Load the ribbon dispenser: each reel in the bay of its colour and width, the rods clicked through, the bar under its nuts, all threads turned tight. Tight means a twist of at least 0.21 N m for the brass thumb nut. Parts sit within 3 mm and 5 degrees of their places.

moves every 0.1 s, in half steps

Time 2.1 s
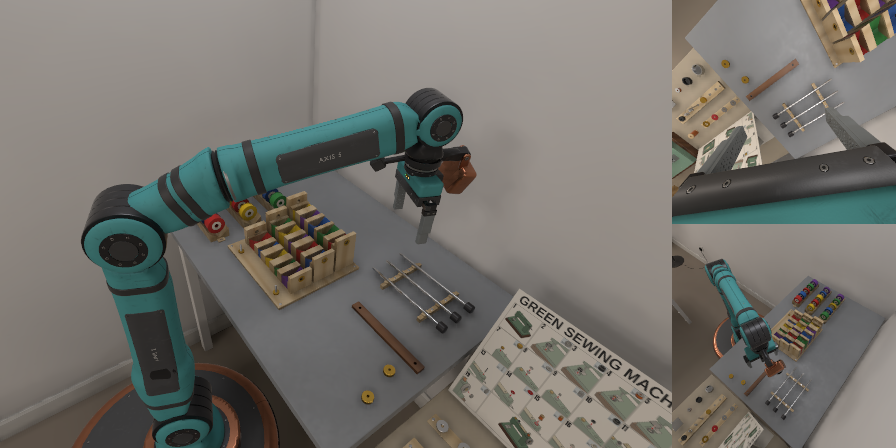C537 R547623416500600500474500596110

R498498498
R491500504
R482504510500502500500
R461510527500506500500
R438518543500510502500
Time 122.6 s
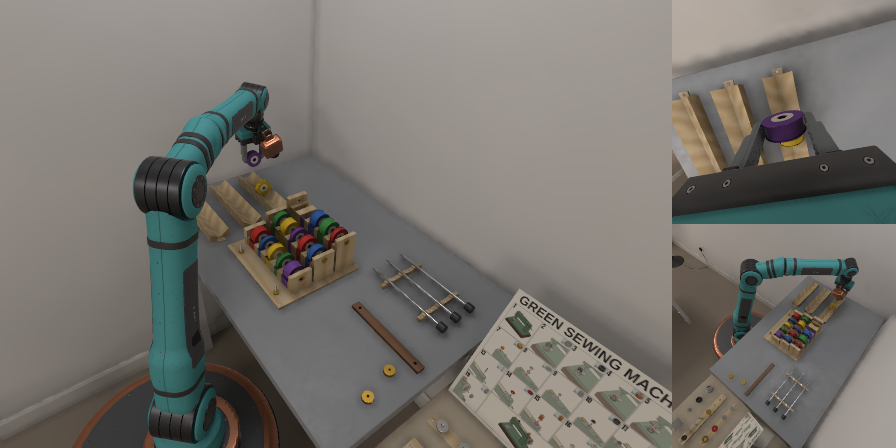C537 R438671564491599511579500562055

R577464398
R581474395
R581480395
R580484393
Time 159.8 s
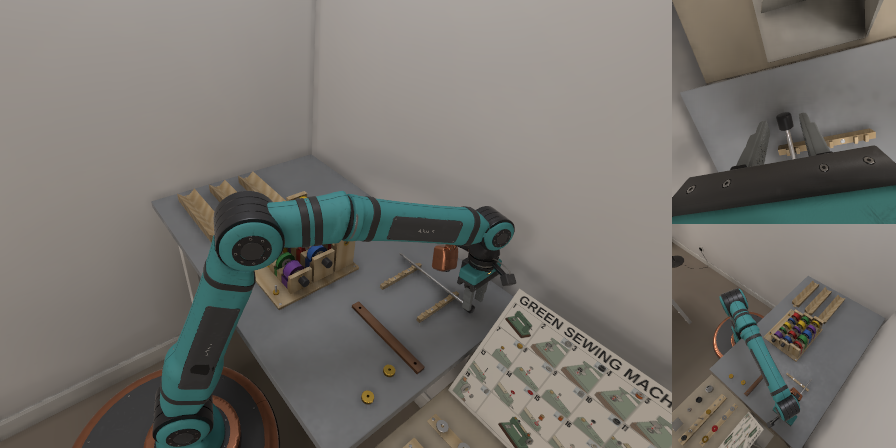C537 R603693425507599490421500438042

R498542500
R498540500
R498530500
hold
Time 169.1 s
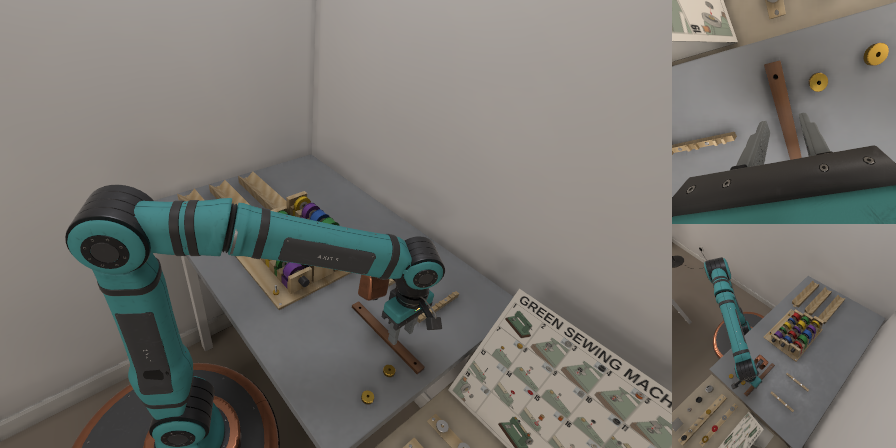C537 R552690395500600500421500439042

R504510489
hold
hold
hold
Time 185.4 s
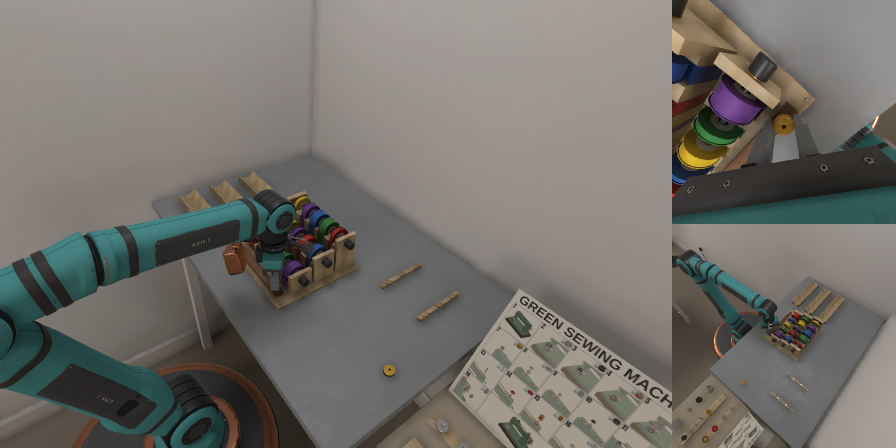C537 R474691433500600500504500400027

R500514500
R498516500
R498516500
hold
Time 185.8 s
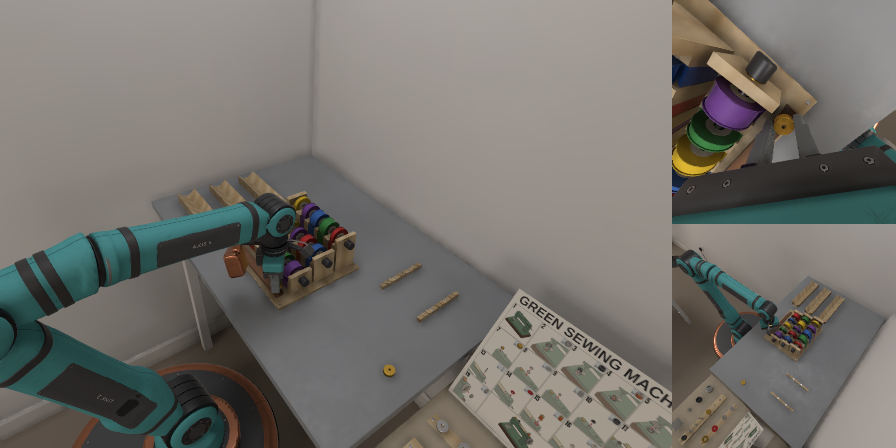C537 R474694433500600500504500400027

hold
R500500500
hold
hold
R500500500500538500500
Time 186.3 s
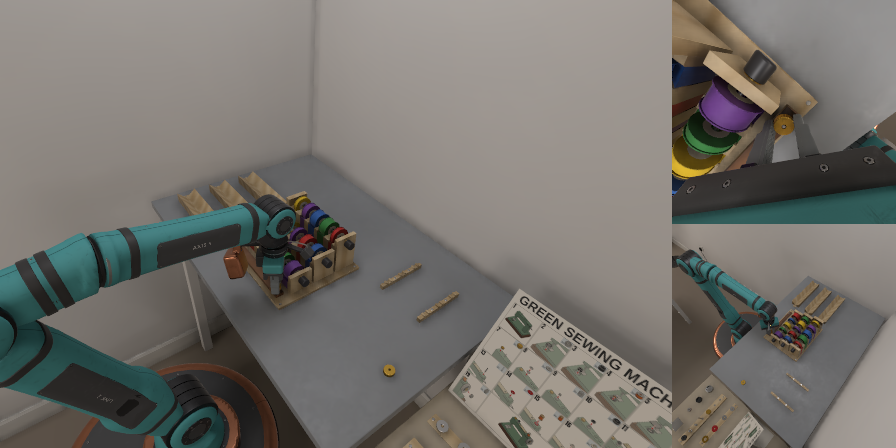C537 R474694433500600500503500400027

R500500500500576500500
R500500500500614500500
R500500500500630500500
R500500500500640500500
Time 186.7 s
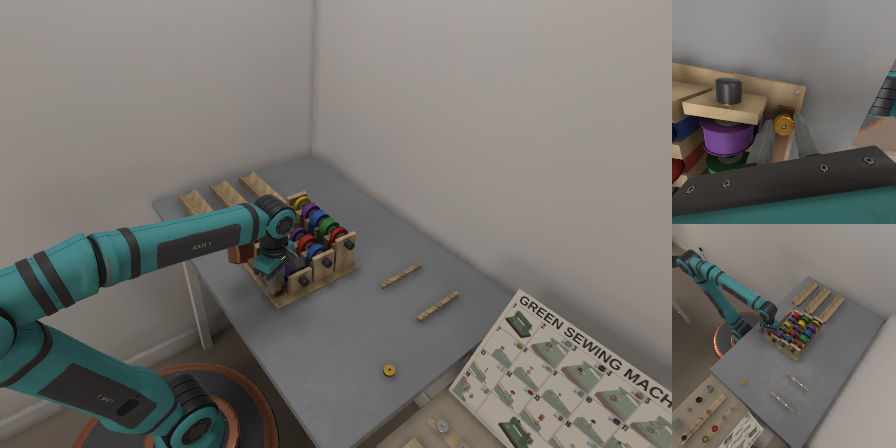C537 R474694433500600500443500418027

R500500500500642500500
R500500500500644500500
R498500500500644500500
R498500500500644500500
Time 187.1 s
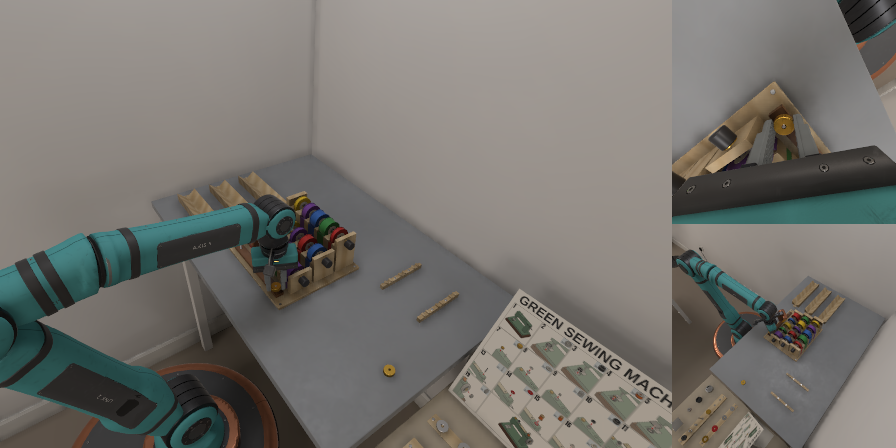C537 R473694433500600500401500487027

R498500500500644500500
R498500500500642500500
R498500500500642500500
R498500500500644500500
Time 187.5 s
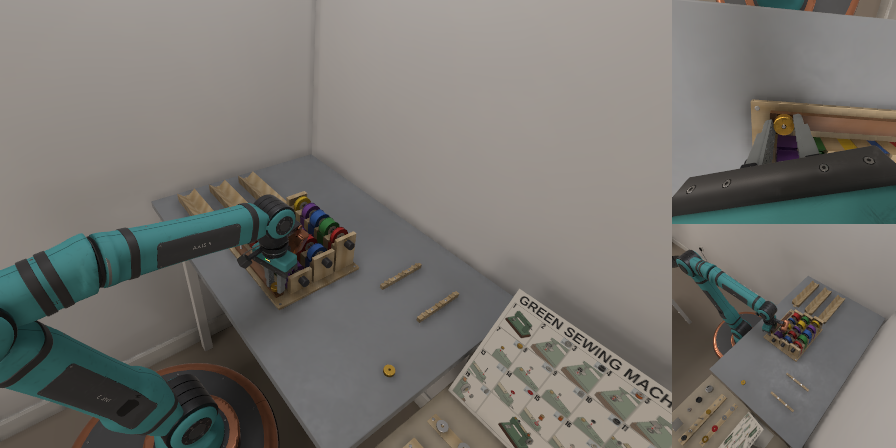C537 R473694433500600500424500565027

R498500500500644500500
R498500500500644500500
R498500500500642500500
R498500500500644500500
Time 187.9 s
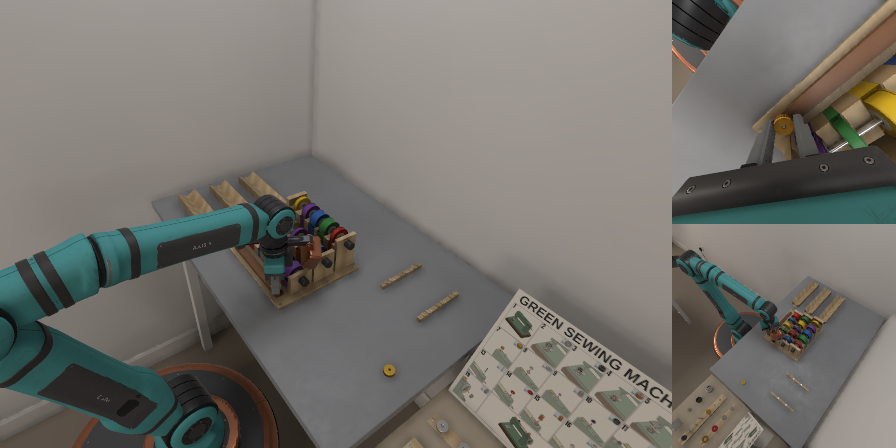C537 R473694433500600500487500599027

R498500500500644500500
R498500500500644500500
R498500500500642500500
R498498500500642500500
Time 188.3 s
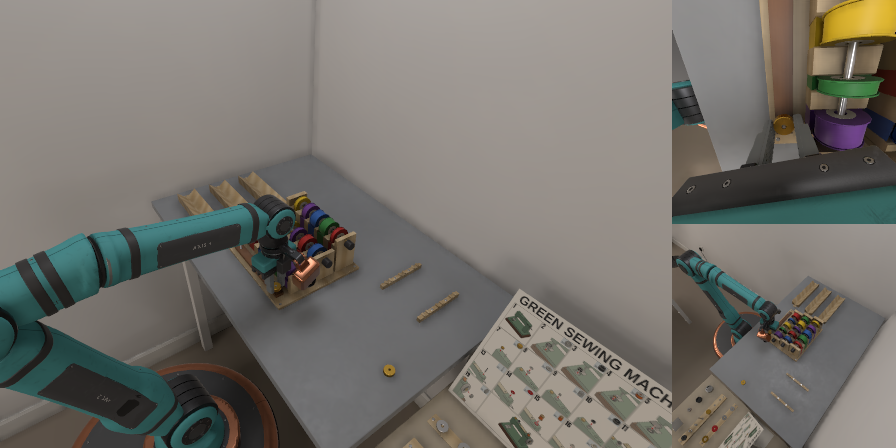C537 R473695433500600500565500576027

R498498500500644500500
R500498500500644500500
R500498500500642500500
R500498500500634500500
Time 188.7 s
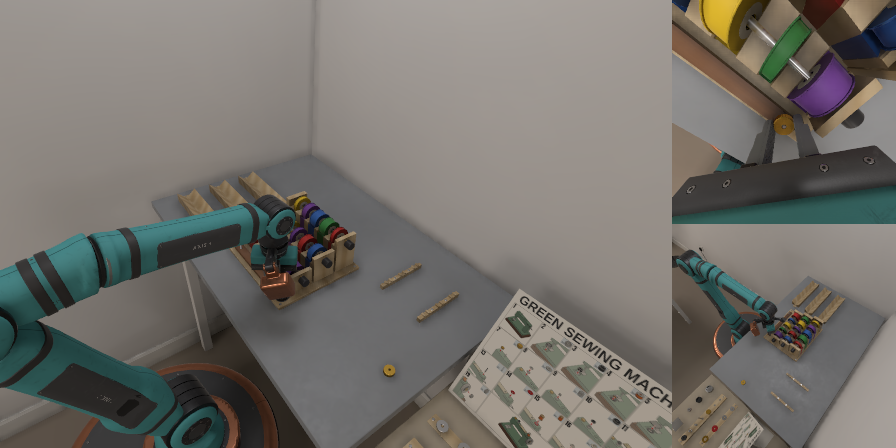C537 R473695433500600500600500493027

R500498500500620500500
R500498500500582500500
hold
R498498500500514500500
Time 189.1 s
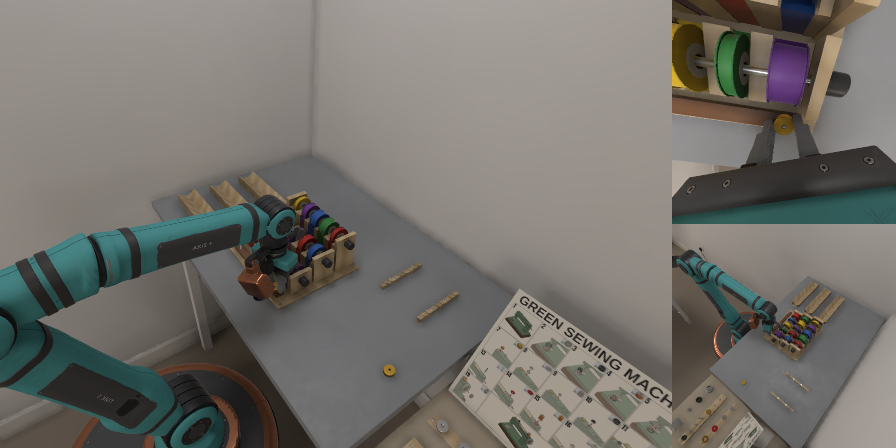C537 R473695433500600500587500450027

hold
hold
hold
R498498500500502500510
R498498500500502500504
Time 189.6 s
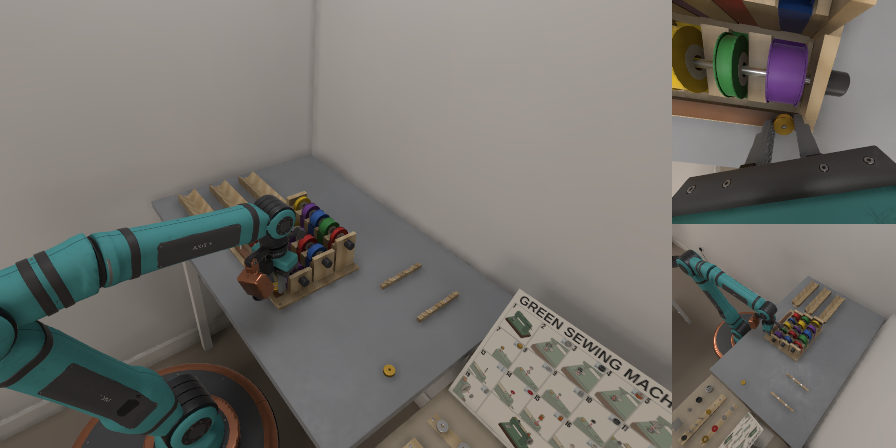C537 R473695433500600500586500449037

hold
R500500500
R500492500500486500500
R500480500500464500500
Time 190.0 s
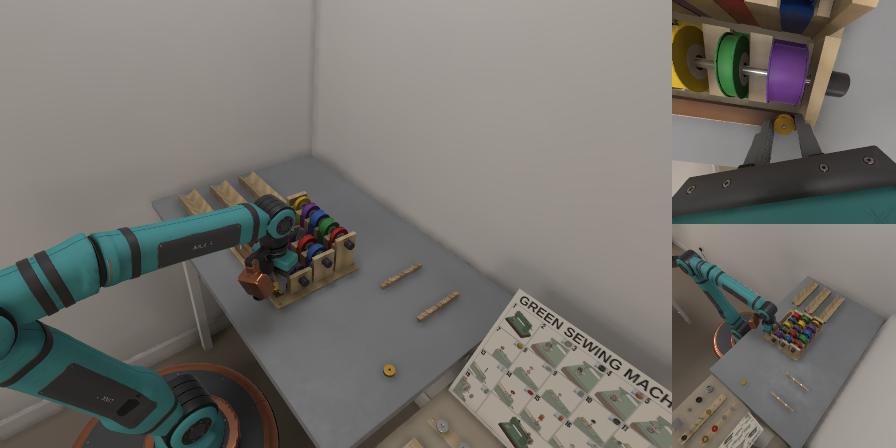C537 R474694433500600500588500452031

R498476500500432500500
R498482498500402500500
R498490498500380500500
R498496500500368500500
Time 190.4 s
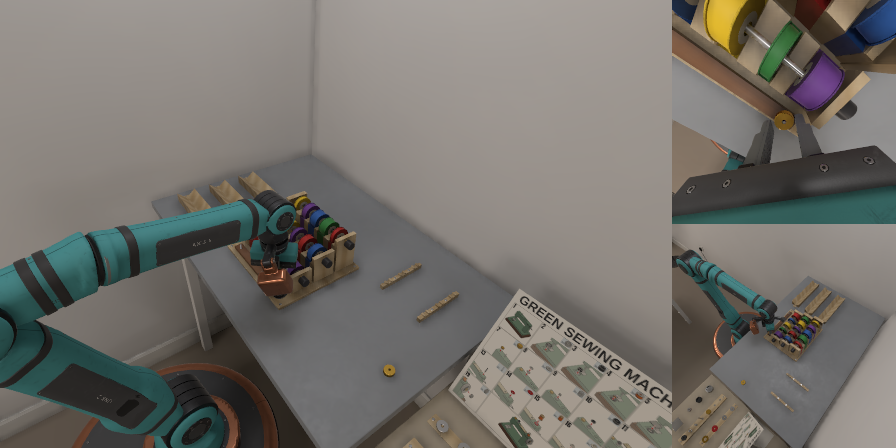C537 R473691433499600500600501506031

R498498500500364500500
R500498500500362500500
R500498500502362500500
R500498500502362500500
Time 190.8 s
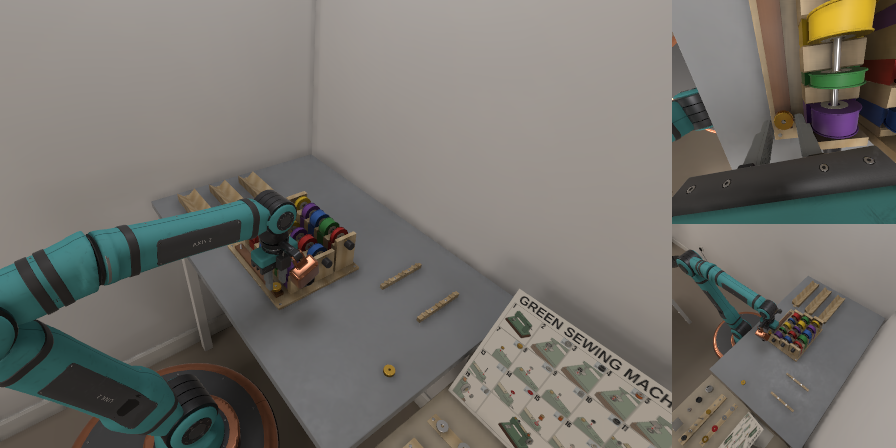C537 R474691433499600500565501576031

R498498500502362500500
R498498498500362498500
R498498498500362498500
R498500498500362500500
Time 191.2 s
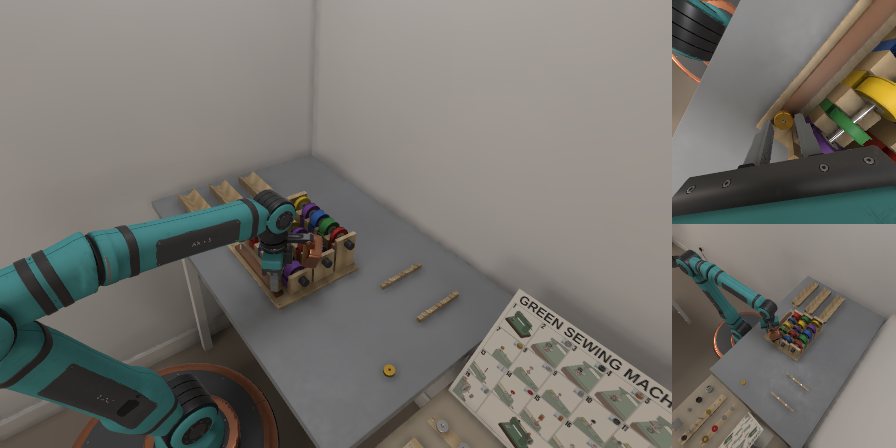C537 R473691433500600499500501600031

R500500500500362500500
R500500500500362500500
R500498500500362500500
R498498500500362500500
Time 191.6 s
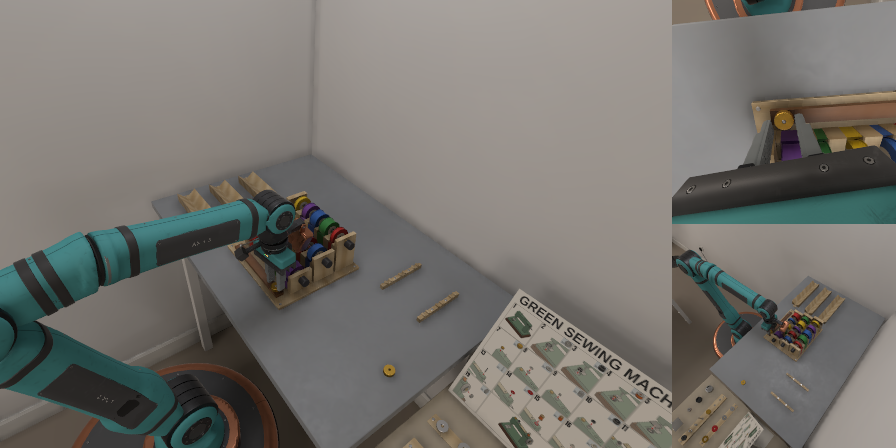C537 R474691433500600499421501561031

R498498500500364502500
R498498500500364502500
R500498500500364502500
R500498500500362500500
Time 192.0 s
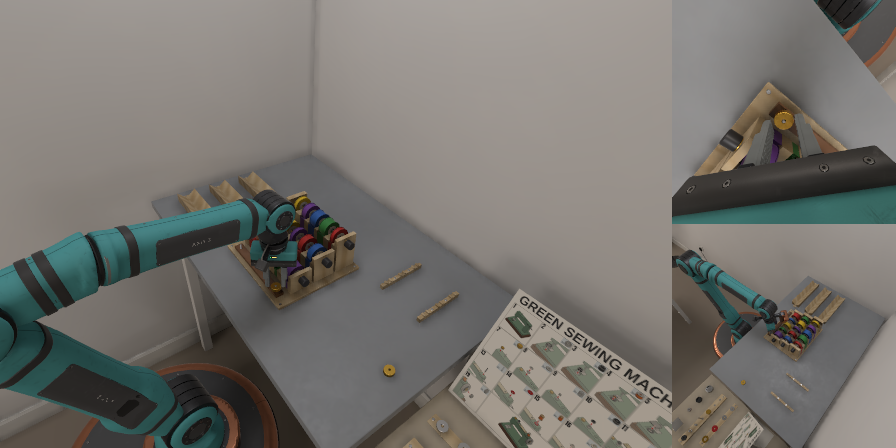C537 R473691433500600500401500486031

R500498498500362500500
R498498498500362500500
R498502500500362500500
R498508500500362500500
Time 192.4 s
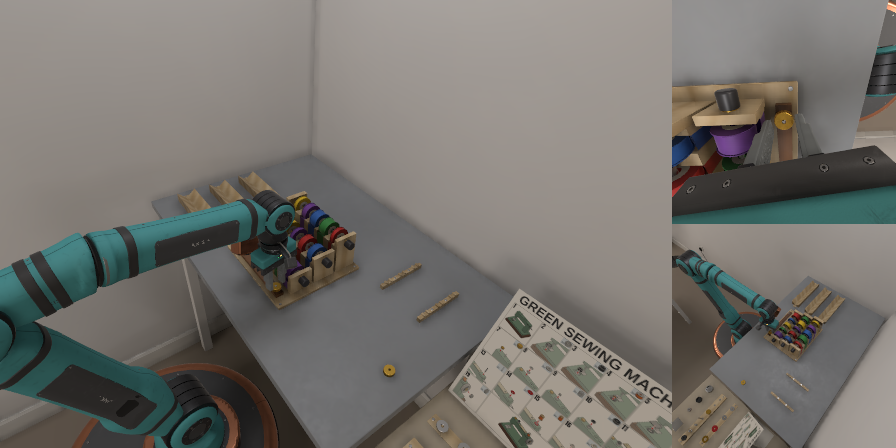C537 R473692433501600500442500419031

R500512500500370500500
R500516500500390500500
R500514500498418500500
R498510500498454500500
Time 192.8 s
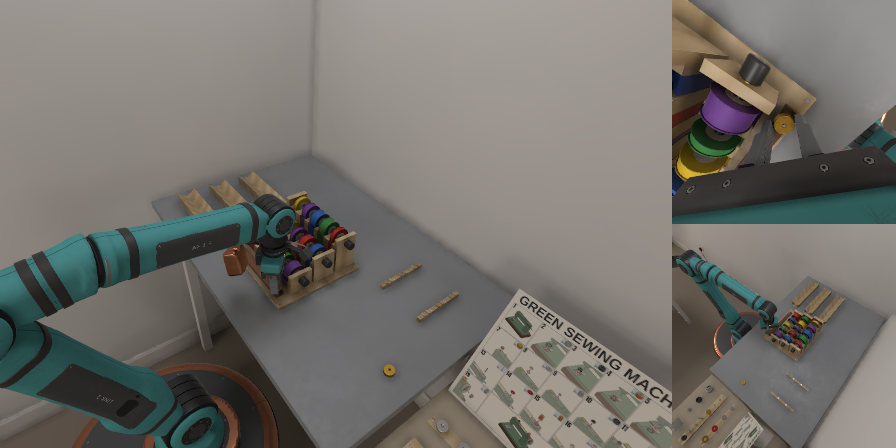C537 R474694433500600500499500400031

R498504500500480500489
hold
hold
hold
R498498500500514500500
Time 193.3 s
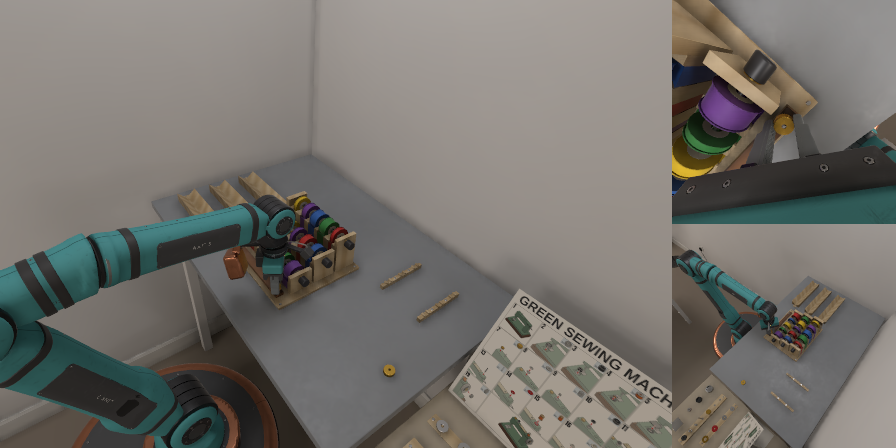C537 R474694433500600500504500400027

R498498500500548500490
R498498500500586500500
R498498500500618500500
R498498500500634500500
